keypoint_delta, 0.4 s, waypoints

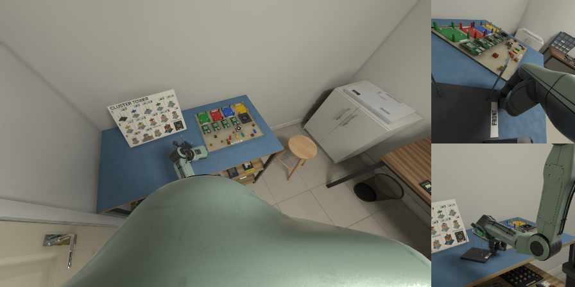R -113 877 454, -9 98 18, 89 0 46, 0, tips 14 48 145, 26 58 149, 8 53 82, -14 50 73. Base. Camera 893, 0 85 53, 100 0 0

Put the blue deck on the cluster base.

R496499512497499503497500504t506522492i503481490m500500496r500501497 B500500500
